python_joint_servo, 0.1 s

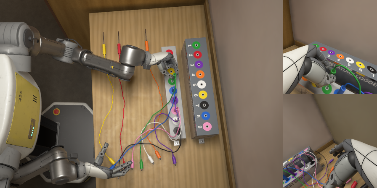R joints -29 9 -36 139 -28 -46 90, 407 -113 213, 54 67 -50, 78 -63 0, 104, tips 9 -10 133, 25 112 135, 7 113 135, -11 113 131. L joints 6 17 -16 114 -5 -64 88, 638 246 182, 51 -50 -70, -70 -72 1, 2, tips 16 -38 135, 20 -63 136, 7 -48 67, -11 -47 60. Torso joints 856. Base. Camera 512 -169 1460, -1 24 -97, 100 2 -1
right.servo_j([-0.514, 0.157, -0.636, 2.424, -0.485, -0.797, 1.579])
right.gripper.move(0.104)
right.move_thumb(0.009, -0.010, 0.133)
right.move_index(0.025, 0.112, 0.135)
right.move_middle(0.007, 0.113, 0.135)
right.move_ring(-0.011, 0.113, 0.131)
left.servo_j([0.112, 0.304, -0.277, 1.993, -0.082, -1.111, 1.530])
left.gripper.move(0.002)
left.move_thumb(0.016, -0.038, 0.135)
left.move_index(0.020, -0.063, 0.136)
left.move_middle(0.007, -0.048, 0.067)
left.move_ring(-0.011, -0.047, 0.060)
torso.move(0.856)
base.move(0.000, 0.000, 0.000)

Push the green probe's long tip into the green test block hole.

left.servo_j([0.097, 0.294, -0.278, 1.962, -0.096, -1.067, 1.530])
left.gripper.move(0.000)
left.move_thumb(0.018, -0.058, 0.128)
left.move_index(0.021, -0.043, 0.128)
left.move_ring(-0.011, -0.046, 0.060)
